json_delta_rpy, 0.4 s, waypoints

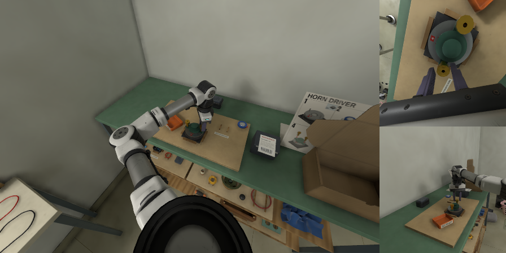R 751 -40 882, 0 1 -100, 97 22 0, 34. Base. Camera 249 4 1432, 67 3 -74, 5 -100 0

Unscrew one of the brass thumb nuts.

{"arm": {"position": {"x": 0.4, "y": 0.6, "z": 0.2}, "rotation": {"roll": -0.3, "pitch": 0.3, "yaw": -55.0}}}
